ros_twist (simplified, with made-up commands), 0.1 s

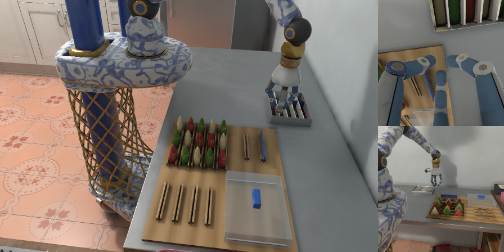R 553 -179 103, -1 0 -100, 79 -61 -1, 19, tips 0 -18 147, 15 9 146, -15 9 147. Base. Camera 354 -1044 629, -10 80 -60, 99 13 2

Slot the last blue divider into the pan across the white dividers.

twist: {linear: {x: -0.047, y: -0.117, z: 0.000}, angular: {x: 0.01, y: -0.01, z: 0.65}}
gripper: {position: 0.019}
thumb: {thumb_x: 0.000, thumb_y: 0.000, thumb_z: 0.000}
index: {index_x: 0.000, index_y: 0.000, index_z: 0.000}
middle: {middle_x: 0.000, middle_y: 0.000, middle_z: 0.000}
cmd_vel: {linear: {x: 0.000, y: 0.000}, angular: {z: 0.00}}
